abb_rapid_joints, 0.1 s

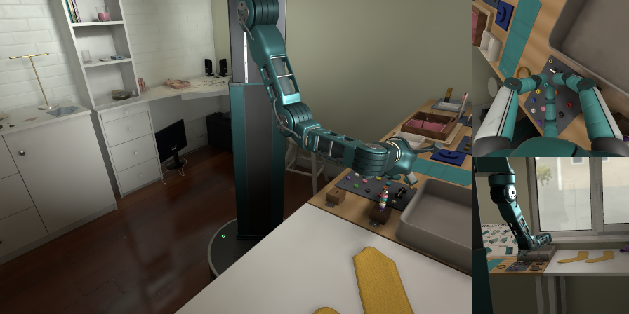R joints -34 26 66 83 -99 85, 317 405 73, -41 54 -74, 55 -50 -67, 12, tips 0 -15 152, 12 7 152, -12 7 152. Torso joints 657. Base. Camera 1019 -11 501, -89 -7 -45, -6 100 -5
MoveAbsJ [-33.5,26.1,66.2,82.6,-99.0,85.5], vmax, fine, tool0;
g_MoveTo 11.9;
Set_thumb [0.0,-14.7,152.4];
Set_index [12.1,7.0,152.1];
Set_middle [-12.2,7.1,152.1];
Set_torso [657.0];
Set_base [0.0,0.0,0.0];

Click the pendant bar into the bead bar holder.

MoveAbsJ [-33.6,26.3,64.7,82.4,-98.8,84.3], vmax, fine, tool0;
g_MoveTo 12.2;
Set_thumb [0.0,-14.6,152.4];
Set_index [11.4,6.8,152.4];
Set_middle [-12.2,7.6,152.2];
Set_base [0.1,0.0,0.0];
